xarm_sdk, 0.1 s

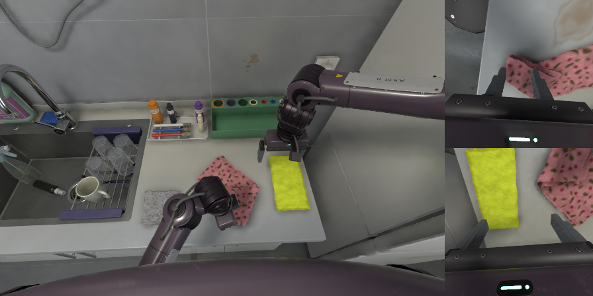R 475 -202 138, 0 0 -100, 0 100 0, 110. L 325 -31 62, 8 -20 -98, 96 26 3, 43. Base. Camera 126 -5 721, 56 -3 -83, -5 -100 0
right.set_servo_cartesian([474.5, -202.2, 138.2, 179.9, -0.1, 180.0])
right.set_gripper_position(850)
left.set_servo_cartesian([325.2, -31.3, 61.9, 178.5, 12.1, 105.0])
left.set_gripper_position(335)
base.move(0.0, 0.0, 0.0)

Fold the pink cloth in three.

right.set_servo_cartesian([474.4, -202.3, 138.0, 180.0, -0.1, 180.0])
left.set_servo_cartesian([331.0, -26.1, 80.2, 178.5, 12.0, 105.1])
base.move(0.0, 0.1, 0.0)
